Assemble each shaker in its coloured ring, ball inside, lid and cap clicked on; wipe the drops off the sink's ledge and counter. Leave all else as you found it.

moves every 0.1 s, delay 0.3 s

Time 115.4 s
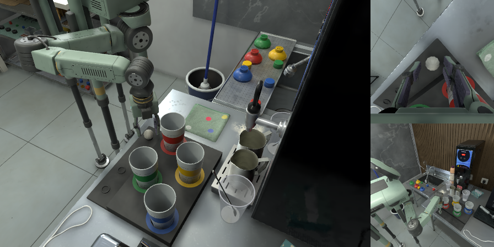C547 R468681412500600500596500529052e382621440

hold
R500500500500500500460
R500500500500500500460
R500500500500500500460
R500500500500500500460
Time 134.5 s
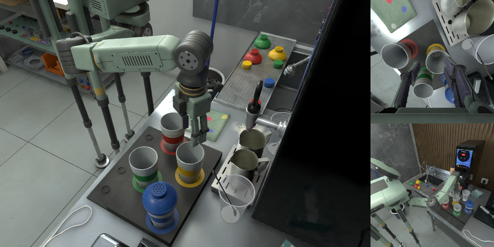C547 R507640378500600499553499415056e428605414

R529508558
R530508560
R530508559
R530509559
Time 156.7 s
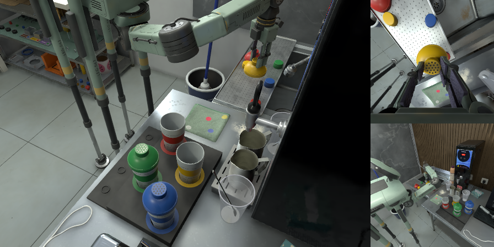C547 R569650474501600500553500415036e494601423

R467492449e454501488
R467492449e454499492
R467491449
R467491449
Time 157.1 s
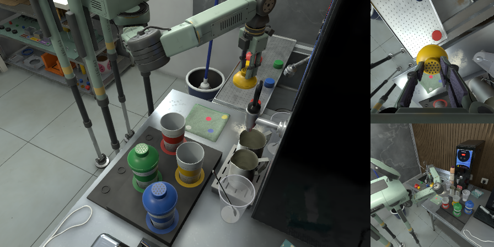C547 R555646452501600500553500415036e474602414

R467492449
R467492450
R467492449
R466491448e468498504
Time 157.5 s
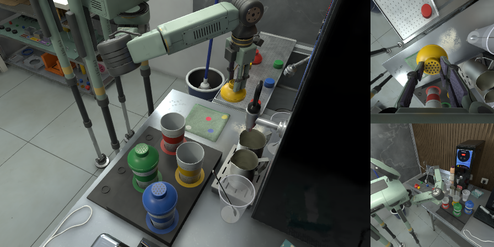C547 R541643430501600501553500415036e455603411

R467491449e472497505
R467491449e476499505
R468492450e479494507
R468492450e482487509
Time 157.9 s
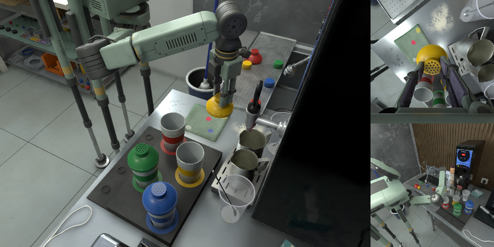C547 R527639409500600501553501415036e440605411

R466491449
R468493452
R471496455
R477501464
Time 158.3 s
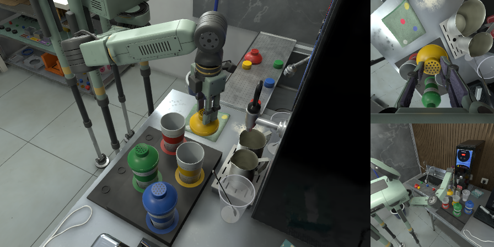C547 R513636387500600501553501415036e431603413

R484505475
R492508486
R497507494
R500504500
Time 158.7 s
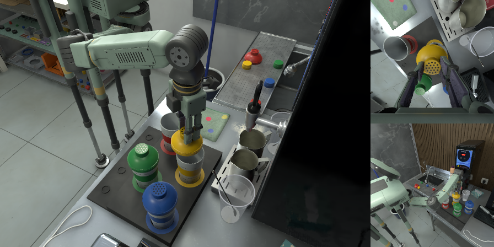C547 R501634369500600501552501415036e429603414

hold
hold
hold
hold
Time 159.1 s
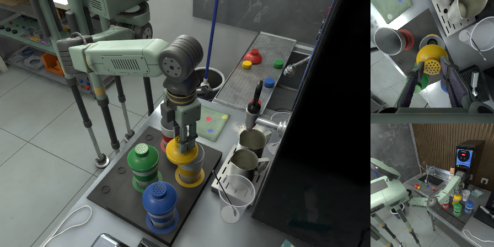C547 R499636365500600500553500415036e428604414

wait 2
R503501501
R506503503
R511506506
R514508508
R512510507
R507511504
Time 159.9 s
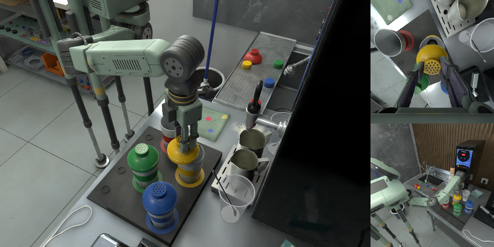C547 R500637366500600500552500415036e429605413

R502512502
R500512500
R500511500
R500509500
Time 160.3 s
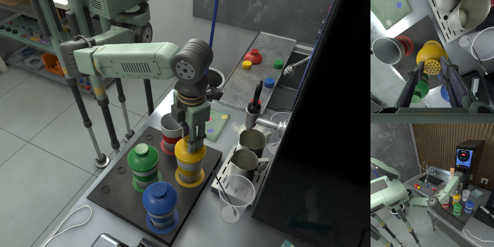C547 R505641369500600500553500415036e430606412

R500511500
R500511499
R501511499
hold
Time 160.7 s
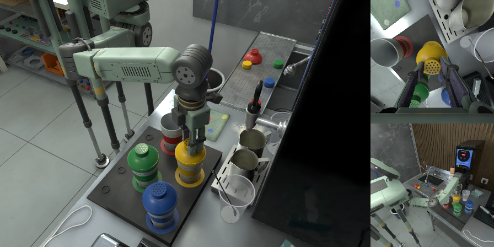C547 R504644369500600500552500415036e429608412

hold
hold
hold
hold
R501509500
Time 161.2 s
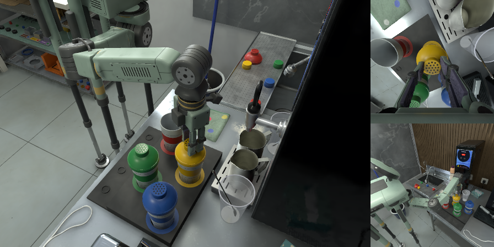C547 R504644369500600500552500415036e429608412

R501506500
R500504500
R500502500501500500520
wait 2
R500499500
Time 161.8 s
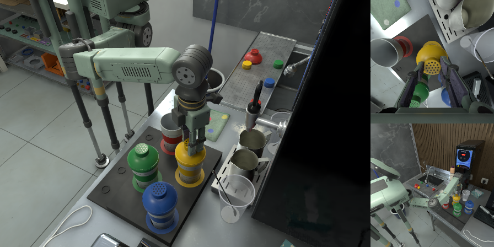C547 R505644369500600500552500415036e429608412

hold
hold
hold
hold
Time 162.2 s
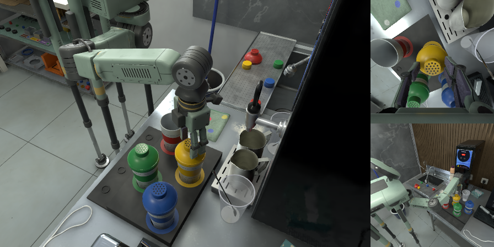C547 R505644369500600501552500415056e429608412

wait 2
R500493500
R501485502
R505479511
R510481521
R517490535
R522501546
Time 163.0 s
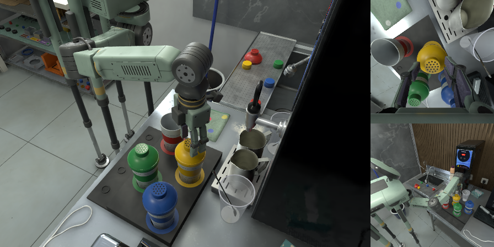C547 R505641369500600501552500415056e430606412

R524508551
R524510552
R525510553
R525510552
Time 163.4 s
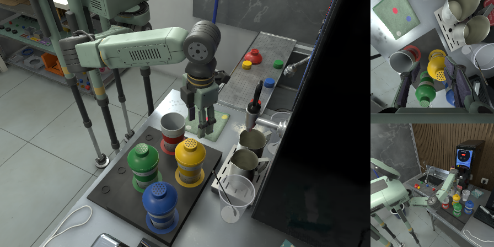C547 R511637383500600500552500415056e430603413

R525510552
R526511554
R526511554
R525511554
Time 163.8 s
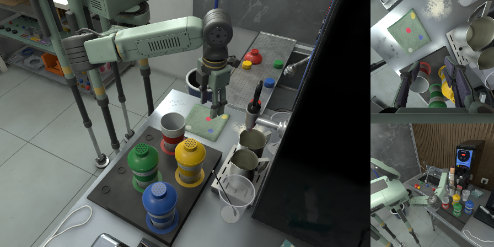C547 R521641404500600500552500415056e434602413

R524510552
R525510553e535500498
R525510553e541507497
R525511553e543505500
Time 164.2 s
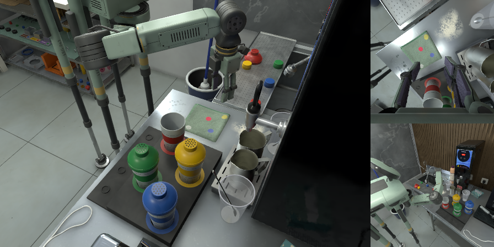C547 R531645427500600500552500415056e443600412

R525510552e544501504
R525510553e550508505
R525510553e551509508
R525511553e550504513
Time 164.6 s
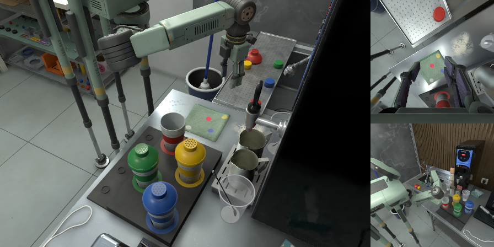C547 R542650449500600500552500415056e460600412

R525510552
R525510551e550505520
R525510552500500499500e552513522
R525511553e551511527
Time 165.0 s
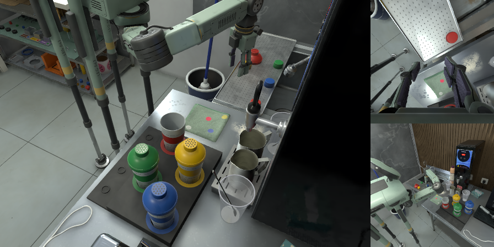C547 R552654472500600500552500415056e481602416

R524510552e545505531
R524509552e542501535
R525510552
R526510552
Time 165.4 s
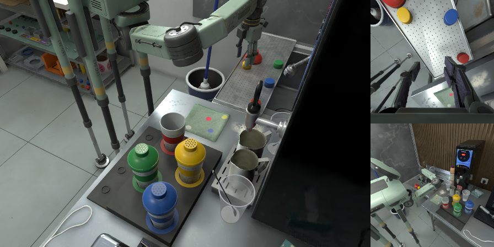C547 R562659494500600500552500415056e502605426

R526510553
R525510552
R525510551
R524511550
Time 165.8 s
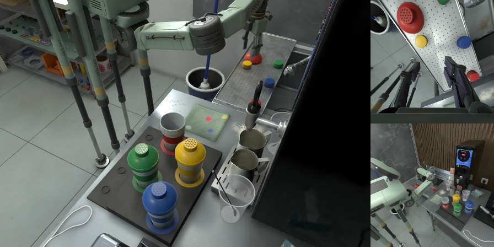C547 R572663516500600500552500415056e520606443

R518515536
R511517520500500499500
R505512507
hold
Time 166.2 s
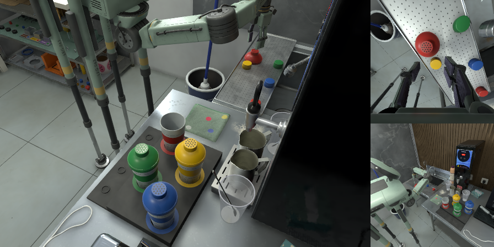C547 R582667538499600500552500415056e532608463

hold
hold
R501500500
hold
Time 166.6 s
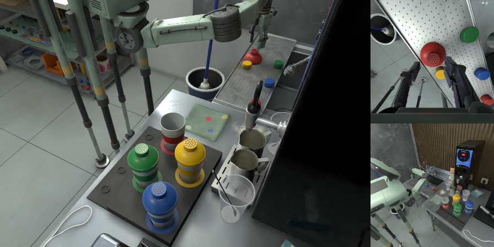C547 R585672543500600500552500415056e535611468

hold
hold
R502509499
R503519499
R502523499
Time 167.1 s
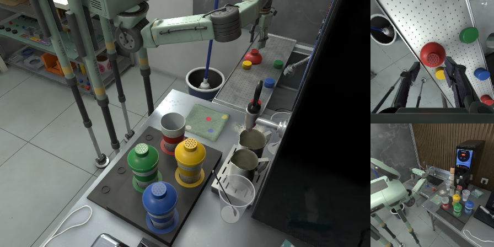C547 R585672543500600500552500415056e535611468

R500520500
R500515500
R501509500
R500504500
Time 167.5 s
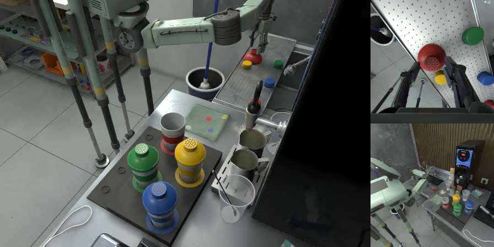C547 R586679543500600500552500415056e536614468

hold
hold
R500500500500500500460
R500500500500500500460
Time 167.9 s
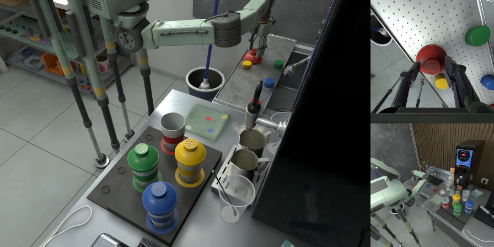C547 R586682543500600500552500415056e536616468

R500500500500500500460
R500500500500500500460
R500500500500500500460
R500500500500500500490
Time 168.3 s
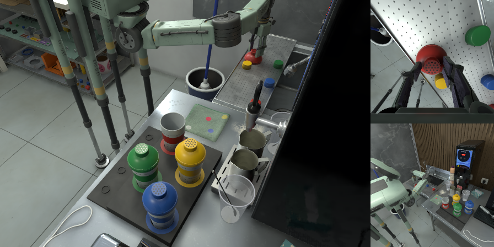C547 R586683543500600500552500415045e536616467

R500500500500500500490
R500500500500500500490
hold
hold
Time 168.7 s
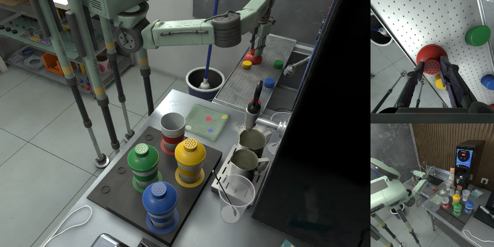C547 R586682543500600500552500415036e536616467

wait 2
R500492500
R500483499
R498470496
R494462492
R489462485
R484466477
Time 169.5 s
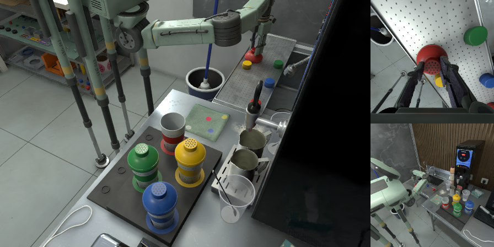C547 R586679543500600500552500415036e536615467

R478474469
R474480462
R470486456
R468489453
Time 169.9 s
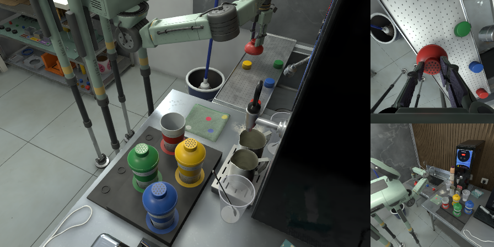C547 R582664537501600500552499415036e531606462

R467491453e465498457
R468491454
R467491452
R467491453
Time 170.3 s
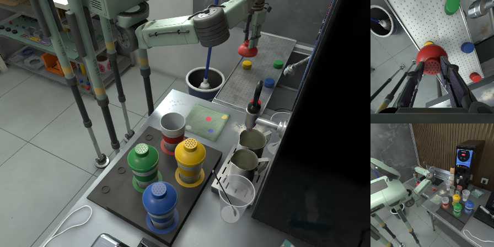C547 R570657519501600500552499415036e519602444

R467491452
R467490452
R468490453
R467491453
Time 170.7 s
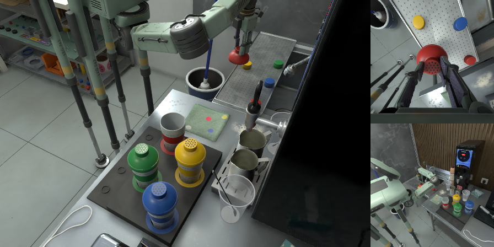C547 R556653500501600500552499415036e502601428

R467491452e449513478
R467491452
R467490452e442504488
R467490453e440496495
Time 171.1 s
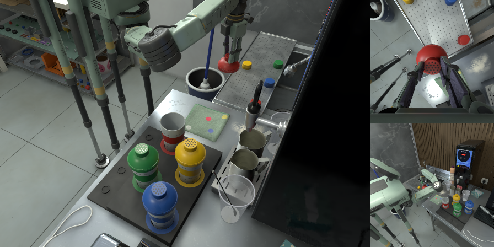C547 R543649480501600500552499415036e481604415

R467490453e442499498
R468491453e442497503
R468491452e444496507
R468490453e446491513
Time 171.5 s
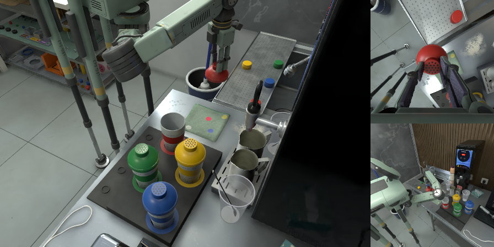C547 R529645460501600500552499415036e457606410

R468490454e451494514
R468490454e455491518
R468490453e461497516
R467490453e465494518
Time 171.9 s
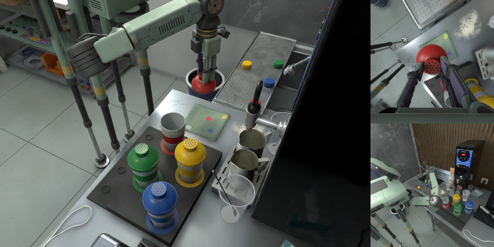C547 R516641440501600500552500415036e433605412

R468491454e470494517
R468491453e476498514
R470493456e482502510
R473495460e484494513
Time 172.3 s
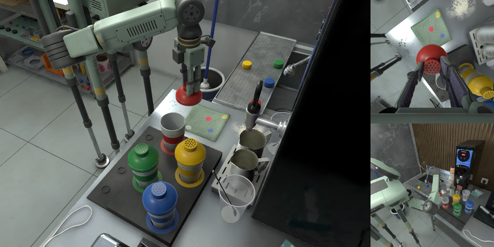C547 R502637421501600500553500415036e416603419

R479500469e488492511
R486505479
R493508489
R498507496
